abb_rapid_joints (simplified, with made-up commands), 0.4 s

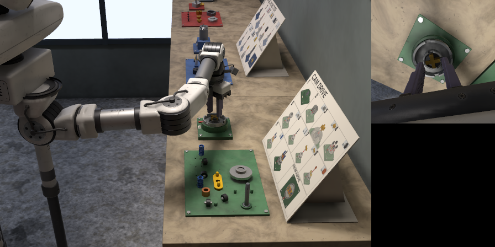R joints -8 93 -82 83 -90 95 30, 628 455 959, 3 6 -100, 87 -49 -1, 32. Torso joints 626. Base. Camera 924 -1001 1734, -23 84 -49, 97 26 -1
MoveAbsJ [-7.9,92.8,-82.0,82.5,-90.0,94.6,29.9], v10, fine, tool0;
g_MoveTo 32.1;
Set_torso [626.5];
Set_base [0.0,0.0,0.0];

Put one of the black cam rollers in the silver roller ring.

MoveAbsJ [-0.8,94.7,-84.2,89.4,-89.8,98.7,36.5], v200, fine, tool0;
